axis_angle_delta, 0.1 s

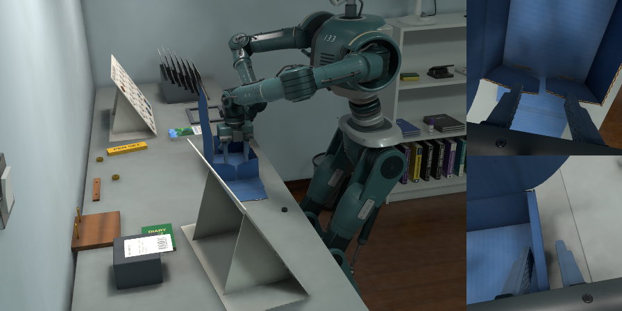R 464 -125 38, 66 -8 -75, 1 -99 12, 30. L 454 114 81, 0 -1 -100, -100 0 0, 55. Base. Camera 749 1673 786, -17 -90 -40, -98 20 -4

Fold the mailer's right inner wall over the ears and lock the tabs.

right position: 0.1 -0.2 -0.4; rotation: -0.23 -0.97 0.06 2.6; gripper: 3.0
left position: -0.1 0.1 -0.3; rotation: 0.12 0.87 -0.48 0.1; gripper: 5.6
base: 0.0 0.0 0.0
